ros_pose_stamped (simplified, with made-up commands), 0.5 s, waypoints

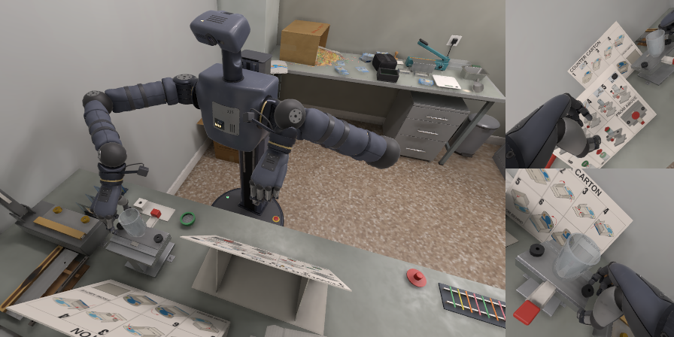R 598 -97 155, 0 0 -100, 96 27 0, 32, tips 15 15 124, 15 81 125, 6 43 72, -10 41 62, -22 40 55. L 400 298 313, 0 0 -100, -100 0 0, 18, tips 16 -24 124, 15 -70 125, 6 -44 74, -10 -40 66, -21 -39 60. Base. Camera 752 461 811, -62 -33 -72, -48 88 0
right_pose: {position: {x: 0.5978, y: -0.0974, z: 0.1548}, orientation: {x: -0.605, y: -0.796, z: 0.003, w: 0.000}}
right_gripper: {position: 0.0322}
right_thumb: {thumb_x: 0.0147, thumb_y: 0.0149, thumb_z: 0.1243}
right_index: {index_x: 0.0151, index_y: 0.0813, index_z: 0.1254}
right_middle: {middle_x: 0.0065, middle_y: 0.0431, middle_z: 0.0716}
right_ring: {ring_x: -0.0102, ring_y: 0.0409, ring_z: 0.0623}
right_little: {little_x: -0.0220, little_y: 0.0397, little_z: 0.0550}
left_pose: {position: {x: 0.4005, y: 0.2985, z: 0.3135}, orientation: {x: 0.708, y: -0.706, z: 0.000, w: 0.001}}
left_gripper: {position: 0.0184}
left_thumb: {thumb_x: 0.0155, thumb_y: -0.0236, thumb_z: 0.1243}
left_index: {index_x: 0.0152, index_y: -0.0705, index_z: 0.1255}
left_middle: {middle_x: 0.0061, middle_y: -0.0436, middle_z: 0.0740}
left_ring: {ring_x: -0.0098, ring_y: -0.0402, ring_z: 0.0660}
left_little: {little_x: -0.0212, little_y: -0.0394, little_z: 0.0597}
base: {forward: 0.0000, left: 0.0000, turn_left: 0.000}

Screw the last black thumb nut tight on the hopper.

right_pose: {position: {x: 0.5962, y: -0.0985, z: 0.1551}, orientation: {x: -0.572, y: -0.820, z: -0.001, w: 0.001}}
right_thumb: {thumb_x: 0.0147, thumb_y: 0.0139, thumb_z: 0.1243}
right_index: {index_x: 0.0151, index_y: 0.0798, index_z: 0.1254}
right_middle: {middle_x: 0.0065, middle_y: 0.0438, middle_z: 0.0745}
right_ring: {ring_x: -0.0102, ring_y: 0.0405, ring_z: 0.0664}
right_little: {little_x: -0.0210, little_y: 0.0390, little_z: 0.0598}
left_pose: {position: {x: 0.4007, y: 0.2986, z: 0.3140}, orientation: {x: 0.708, y: -0.706, z: 0.000, w: 0.001}}
left_thumb: {thumb_x: 0.0154, thumb_y: -0.0237, thumb_z: 0.1243}
left_index: {index_x: 0.0150, index_y: -0.0717, index_z: 0.1257}
left_middle: {middle_x: 0.0061, middle_y: -0.0431, middle_z: 0.0742}
left_ring: {ring_x: -0.0098, ring_y: -0.0403, ring_z: 0.0654}
left_little: {little_x: -0.0214, little_y: -0.0398, little_z: 0.0593}
base: {forward: 0.0001, left: 0.0000, turn_left: 0.000}
